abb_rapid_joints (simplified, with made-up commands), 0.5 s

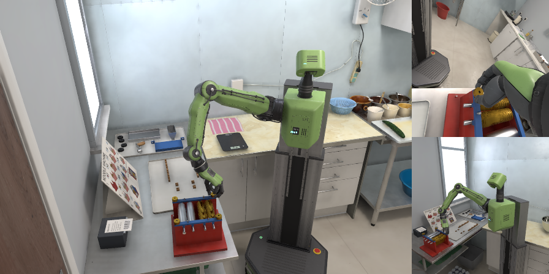R joints -48 135 96 44 57, 451 -322 1001, 3 -8 -100, 1 100 -8, 16, tips 13 31 124, 24 62 125, 6 62 125, -10 42 56. Torso joints 736. Base. Camera 1580 102 1973, -81 -32 -49, -35 94 -3
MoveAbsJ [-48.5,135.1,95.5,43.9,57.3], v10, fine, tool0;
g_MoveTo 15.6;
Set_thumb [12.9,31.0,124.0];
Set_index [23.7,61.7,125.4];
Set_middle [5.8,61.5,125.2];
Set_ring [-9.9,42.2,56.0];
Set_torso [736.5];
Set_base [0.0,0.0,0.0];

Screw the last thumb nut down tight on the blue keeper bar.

MoveAbsJ [-45.2,128.0,99.8,34.5,71.8], v80, fine, tool0;
g_MoveTo 0.9;
Set_thumb [19.3,62.5,110.7];
Set_index [20.9,45.4,119.4];
Set_middle [5.3,46.3,118.1];
Set_ring [-9.9,43.2,55.9];
Set_torso [739.4];
